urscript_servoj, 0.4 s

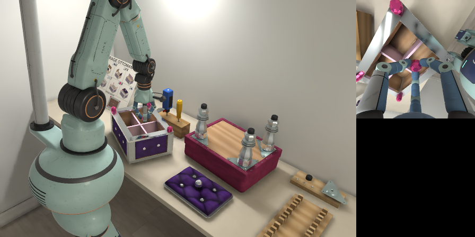R joints -8 16 138 -3 22 -159, 323 43 194, 1 -1 -100, -98 18 -1, 20, tips 0 -18 146, 16 9 146, -15 8 146. Torso joints 321. Base. Camera -496 -825 903, 67 54 -51, 66 -75 6
servoj([-0.1390, 0.2734, 2.4010, -0.0506, 0.3918, -2.7724])
rq_move(219)
set_thumb([0.000, -0.018, 0.146])
set_index([0.016, 0.009, 0.146])
set_middle([-0.015, 0.008, 0.146])
set_torso([0.321])
set_base([0.000, 0.000, 0.0000])

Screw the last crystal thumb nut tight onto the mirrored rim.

servoj([-0.1447, 0.2663, 2.4187, -0.0338, 0.3857, -2.8345])
rq_move(246)
set_thumb([0.000, -0.006, 0.140])
set_index([0.002, -0.001, 0.138])
set_middle([-0.001, -0.001, 0.139])
set_base([0.000, 0.000, -0.0001])
